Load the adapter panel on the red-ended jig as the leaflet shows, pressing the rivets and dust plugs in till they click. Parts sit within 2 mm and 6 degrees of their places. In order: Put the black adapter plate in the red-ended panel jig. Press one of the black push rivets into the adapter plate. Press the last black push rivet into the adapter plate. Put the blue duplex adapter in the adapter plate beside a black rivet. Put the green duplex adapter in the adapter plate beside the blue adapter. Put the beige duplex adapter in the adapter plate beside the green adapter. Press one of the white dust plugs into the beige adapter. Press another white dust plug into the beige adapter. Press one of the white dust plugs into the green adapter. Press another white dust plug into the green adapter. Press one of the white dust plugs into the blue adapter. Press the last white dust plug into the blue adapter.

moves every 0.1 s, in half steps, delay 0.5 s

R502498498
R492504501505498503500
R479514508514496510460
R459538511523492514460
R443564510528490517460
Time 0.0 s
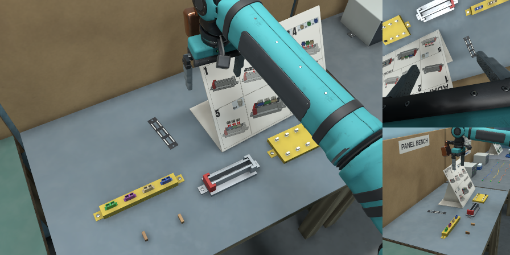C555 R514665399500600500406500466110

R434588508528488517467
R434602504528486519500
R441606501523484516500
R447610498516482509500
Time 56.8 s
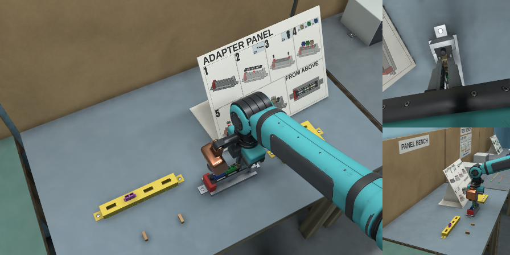C555 R536729378500600500546500411008

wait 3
R500486500
R502472500
R515464505507500505500
R533464514516500507505
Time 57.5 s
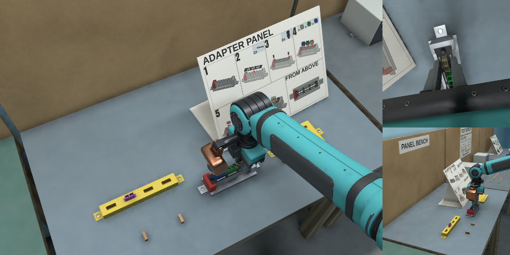C555 R536729378500600500546500411018

R555474524522500510500
R573486531526500509497
R584498536528500509500
R590506534525500506500
R591514532512500500500
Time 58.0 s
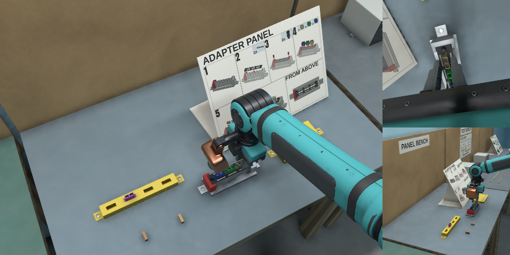C555 R537725378499600502546502411020

R591522528497500492500
R586530523482500491500
R577534519476502490500
R557534510474502491500
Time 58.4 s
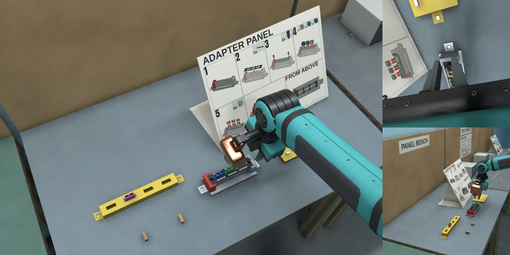C555 R551724385492598518545520413020

R537530503474500491500
R518520499482500493500
hold
hold
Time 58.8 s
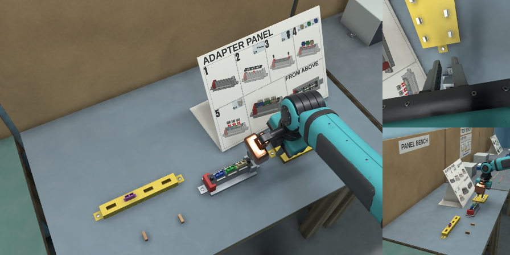C555 R566728390495599512546513412020

hold
hold
hold
hold
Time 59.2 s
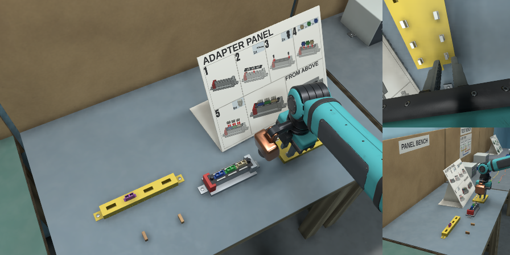C555 R571733390499600501546501411020

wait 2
R500508498
R500516498
R500520498498500500500
R500516498
R500510500
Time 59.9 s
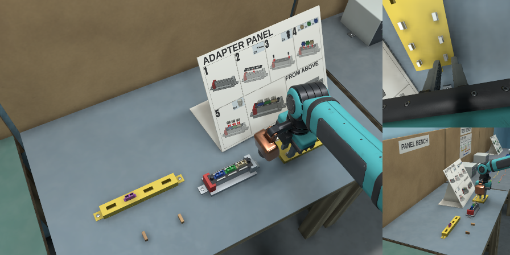C555 R571733390500600500545500411020

hold
hold
R500496498502500500480
hold
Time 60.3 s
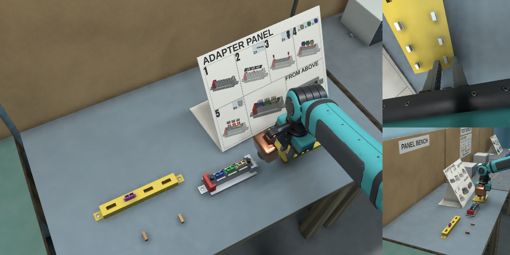C555 R570736390500600500545500411020

hold
R500498498500500500500
hold
hold
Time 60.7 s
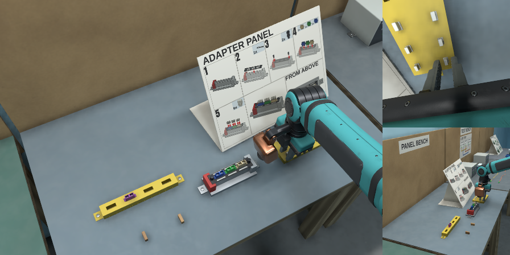C555 R570737390500600500545500411006

R502486498
R498472498
R484454493
R465444486
R437440477
R415444469
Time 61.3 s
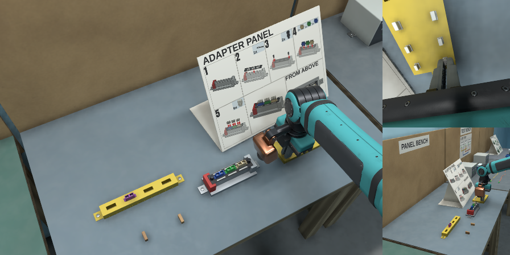C555 R570736390500600500545500411004

R397454462
R391464459
R391478461
R400490463
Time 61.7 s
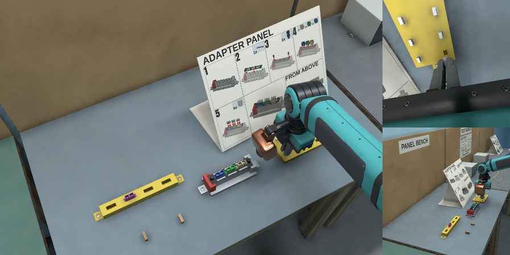C555 R567729389500600500545500411004

R424504471
R450514481
R475514488
hold
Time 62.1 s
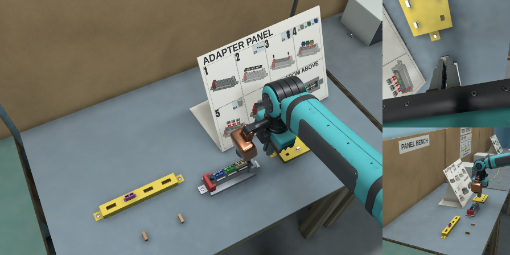C555 R550721383501600500545500411004

R497500496
hold
hold
hold
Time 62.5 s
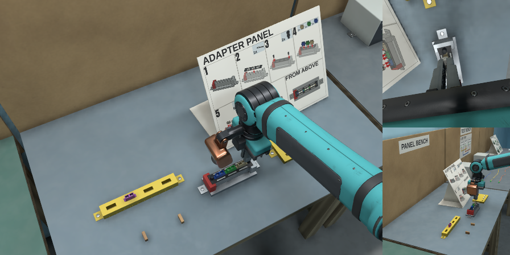C555 R537722378501600500545500411004

R502500500
R502502500
R502506500
R502508498
R502510498
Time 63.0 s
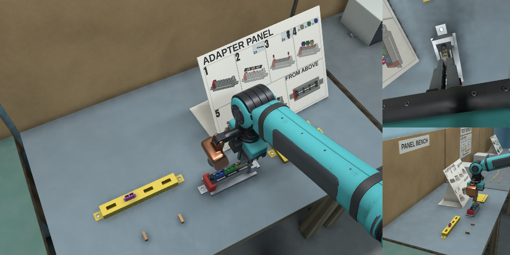C555 R536723378500600500545500411004

R502512498
R502512500
R502512500
R502514500
R500516500
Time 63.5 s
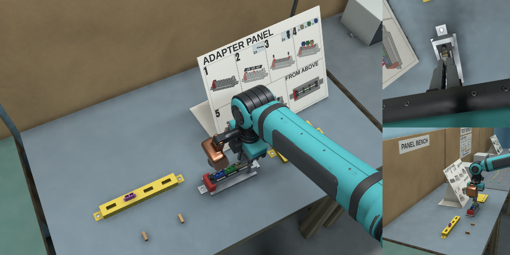C555 R536724378500600500545500411004

R500516498
R500498500
hold
hold
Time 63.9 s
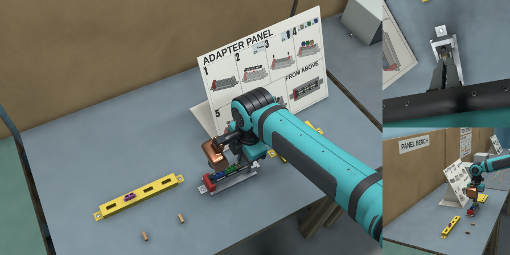C555 R536726378500600500545500411004

hold
hold
hold
R502500498500500500515
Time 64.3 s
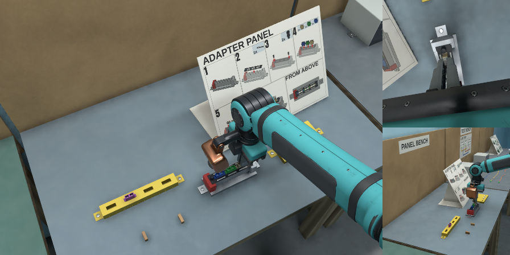C555 R536726378500600500545500411004

R502500498500500500510
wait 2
R500494498
R500484498
R505474503502500502500
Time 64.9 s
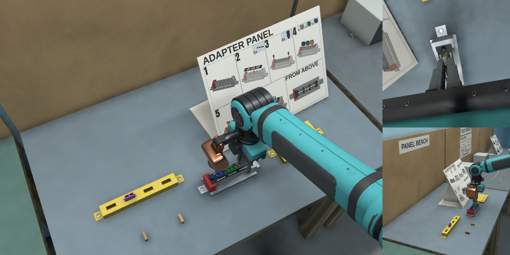C555 R536726378500600499545499411018

R517468517511500506500
R532472533518500509505
R552482549524500510500
R564496561526500509500
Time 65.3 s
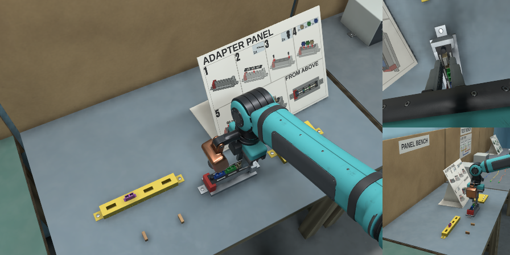C555 R536725378500600499545499411014

R571508568530500509500
R573516568525500506500
R574522562510500498500
R573530556491500494500
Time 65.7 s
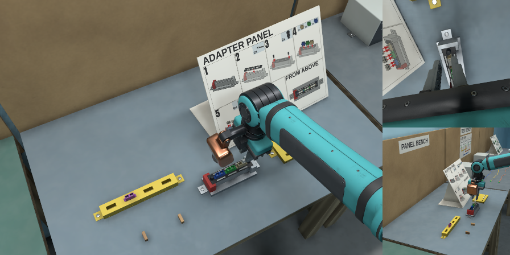C555 R541721383496600508545509411019

R566538551480500489500
R556542541474500489500
R541538523474500491500
R526530509476500492500
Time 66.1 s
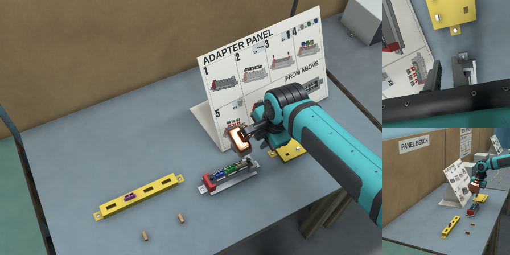C555 R553723395492598521545522413019

R513516502483500495500
R504506499
hold
hold
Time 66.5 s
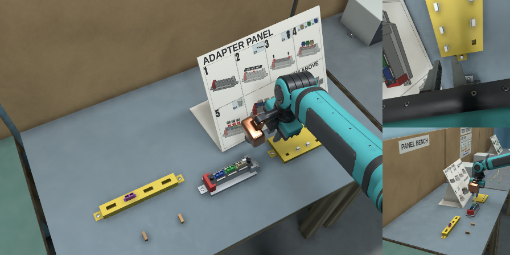C555 R563730402497600507546507411019

hold
R500508498
R500516498
R500520498
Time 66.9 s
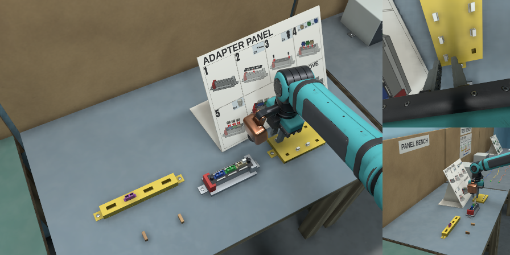C555 R564733403500600499546500411019

R500516498
R500508498
hold
hold
R500498498502502500480
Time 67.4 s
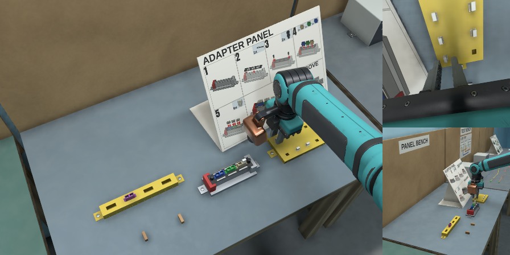C555 R564735403500600499546500411019

hold
R500498498500500500500
hold
hold
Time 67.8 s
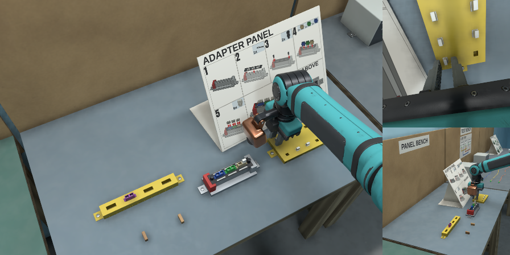C555 R564736403500600499546500411019

hold
R500484500
R497472496
R485456484
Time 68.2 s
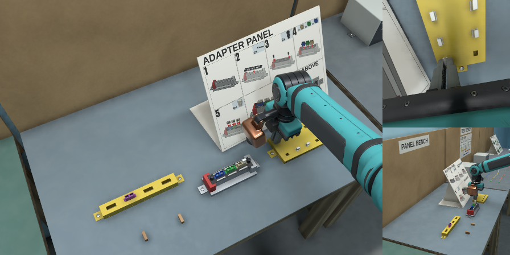C555 R564737403500600500546500411004

R468448469
R444442451
R428440438
R416444428
R411450425
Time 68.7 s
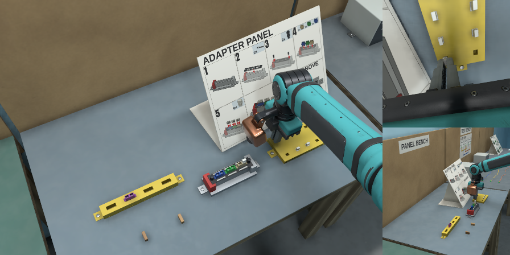C555 R564734402500600499546500411004

R408460421
R411472423
R425496434
R447516453
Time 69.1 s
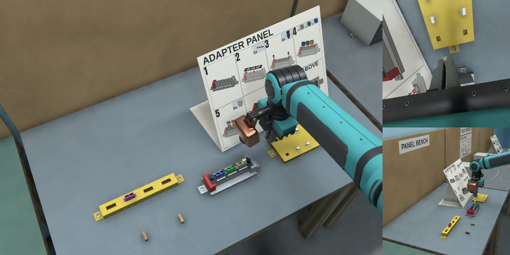C555 R552723393500600500546500411004

R469528473
R488526488
R497516494
hold
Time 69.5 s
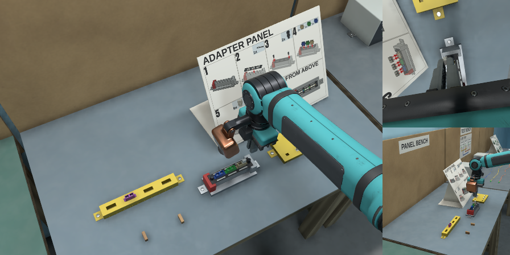C555 R539718381501600500546500411004

hold
hold
hold
R502500500
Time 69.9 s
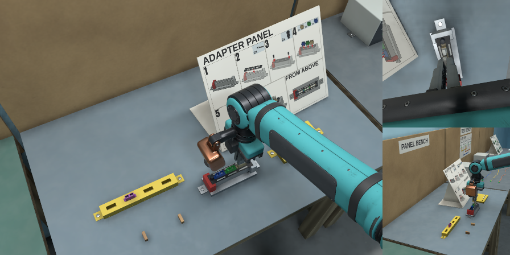C555 R533723377500600500546500411004

R502502500
R502506498
R500510498
R500512498
R500512498
R502512498
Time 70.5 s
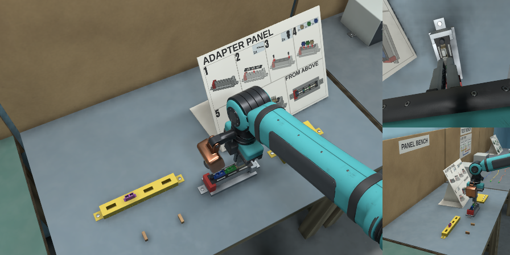C555 R534723376500600500546500411004

R502512498
R502516500
R502516500
R500498500500500500500
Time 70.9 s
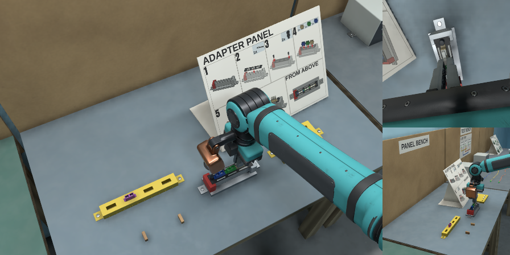C555 R533725376500600499546500411004

hold
hold
hold
hold
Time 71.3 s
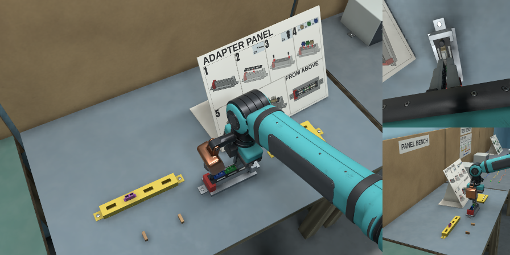C555 R534726376500600500546500411004

hold
R502500498500500500514
R502500498500500500510
R502498498
R502488498
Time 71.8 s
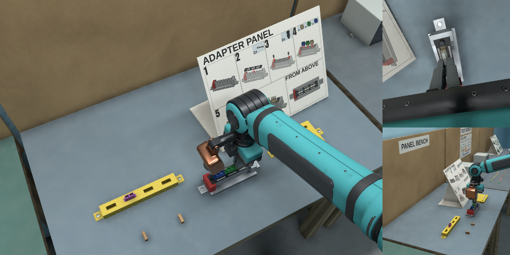C555 R533726376500600500546500411004

R502478500
R516470507509500504500
R536464518520500511505
R565470531531500515500
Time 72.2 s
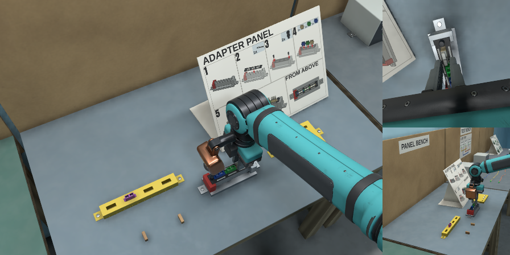C555 R534726376500600500546500411014

R591482542537500516500
R607498552541500513500
R616510554542502509500
R619520549524502500500
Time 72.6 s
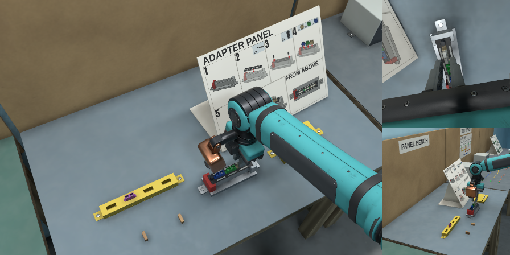C555 R536722378498600504546505411016

R619528541498502490500
R612538534477500484500
R603546530465500484500
R581544518461500487500
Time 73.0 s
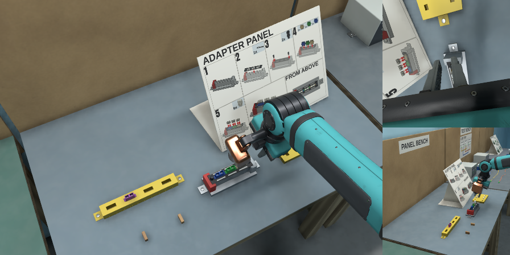C555 R552721386489596526544528415019

R556540508459502489500
R531528501468502492500
hold
hold
